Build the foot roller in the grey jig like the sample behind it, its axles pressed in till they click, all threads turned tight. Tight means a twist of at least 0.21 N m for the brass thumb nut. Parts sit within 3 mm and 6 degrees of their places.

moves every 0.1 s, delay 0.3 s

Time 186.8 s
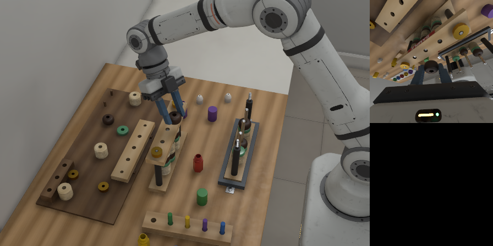C547 R494725465533588465572501569036e547630449

R543496499501481499500
R541498499500480499500
R538502499500481500500
R537507499500483500500
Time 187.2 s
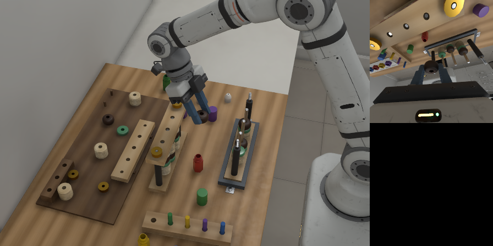C547 R512724465541588476551500586036e557622444

R535514498500489500500
R531519497
R522518497
R513513498
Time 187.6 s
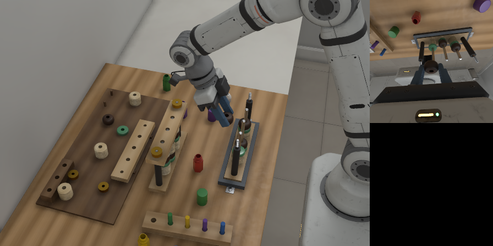C547 R528725464546588487527500596036e567617439

R506506499
R502502500
hold
hold
